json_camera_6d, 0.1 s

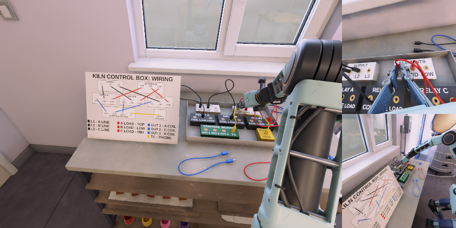R 360 -41 865, -8 15 99, 99 -6 9, 11. Base. Camera 589, 0 -77 -63
{"arm": {"position": [0.360, -0.041, 0.865], "rotation": [-0.075, -0.987, 0.145, 0.994, -0.063, 0.086], "gripper": 0.011}, "base": [0.000, 0.000, 0.000]}

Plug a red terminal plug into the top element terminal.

{"arm": {"position": [0.360, -0.039, 0.865], "rotation": [-0.075, -0.986, 0.149, 0.994, -0.062, 0.087], "gripper": 0.000}, "base": [0.000, 0.000, 0.000]}
